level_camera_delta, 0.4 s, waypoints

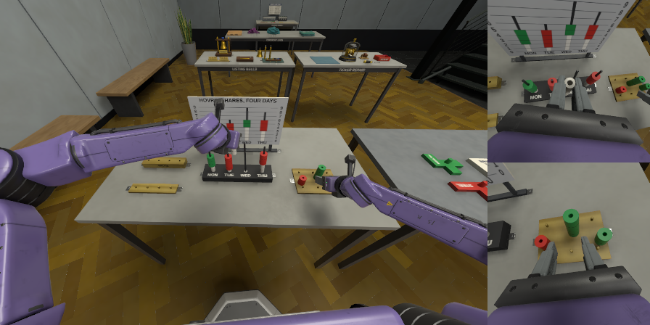R 330 526 409, -1 69 72, 100 0 2, 48. L -38 356 448, 22 66 71, 95 0 -30, 17. Base. Head -4 46. Camera 608, 0 72 69, 100 0 0

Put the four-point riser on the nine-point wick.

R578513501500505500500 L500500500500500500491 B500500500
